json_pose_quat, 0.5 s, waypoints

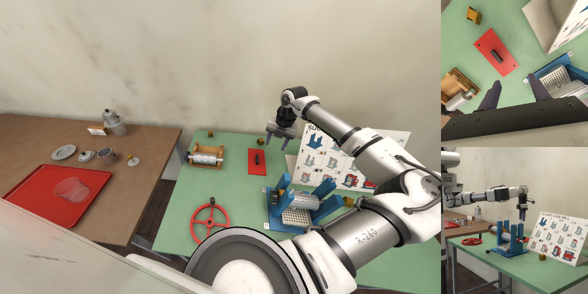R 749 -61 199, -2 0 -100, -20 -98 1, 58. Base. Camera 245 25 670, 64 22 -73, 32 -95 0
{"arm": {"position": [0.749, -0.061, 0.199], "rotation": [0.002, 0.995, -0.102, -0.009], "gripper": 0.058}, "base": [0.000, 0.000, 0.000]}

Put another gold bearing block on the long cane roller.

{"arm": {"position": [0.931, -0.008, 0.106], "rotation": [0.002, 0.913, -0.407, -0.003]}}
